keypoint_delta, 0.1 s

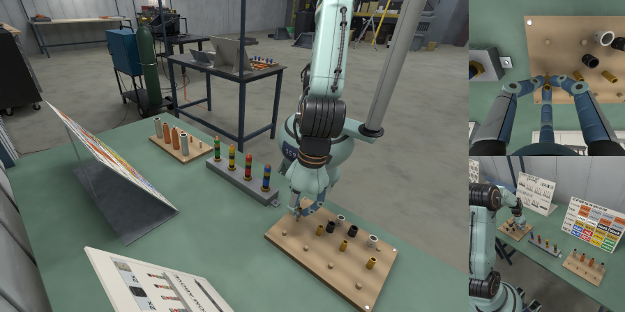R 171 440 413, 0 100 -1, 27 -1 -96, 8, tips 0 -12 147, 10 7 147, -10 6 146. Base. Camera 496, 1 56 83, 100 -2 0

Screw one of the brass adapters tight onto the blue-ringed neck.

R495466507502500493498500508t500509496i490492494m509495495 B500500500
